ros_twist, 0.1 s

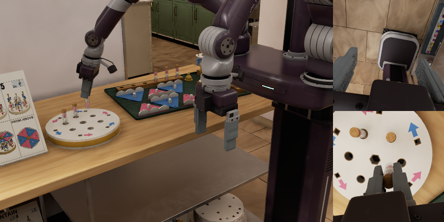R 471 -539 945, 20 -18 -96, -66 -75 0, 17. L 440 167 1043, 0 0 -100, 0 -100 0, 94. Base. Camera 990 784 1466, -51 -76 -40, -82 56 -2

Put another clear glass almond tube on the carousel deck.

right_twist: {linear: {x: 0.214, y: 0.137, z: -0.036}, angular: {x: 0.00, y: 0.01, z: 0.48}}
right_gripper: {position: 0.010}
left_twist: {linear: {x: 0.000, y: 0.000, z: 0.000}, angular: {x: 0.00, y: 0.00, z: 0.00}}
left_gripper: {position: 0.094}
cmd_vel: {linear: {x: 0.000, y: 0.000}, angular: {z: 0.00}}
